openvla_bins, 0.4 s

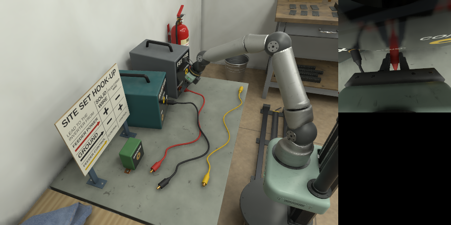R 83 -136 1338, -43 63 64, 47 -45 76, 23. Base. Camera 857, -7 -74 -67

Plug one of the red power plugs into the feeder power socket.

128 128 128 127 129 127 97 128 128 128
